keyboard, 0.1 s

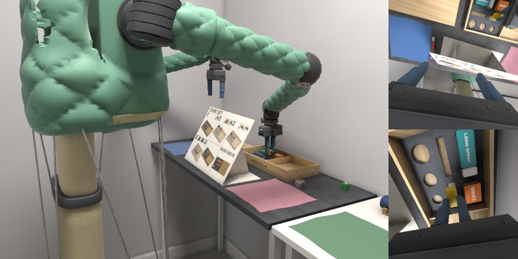R 367 465 1648, 0 100 0, 90 0 44, 19. L 105 201 1727, 0 100 0, 43 0 -90, 110. Base. Camera 537, 0 21 98, 100 1 0

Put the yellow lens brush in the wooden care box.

R> f2 x19
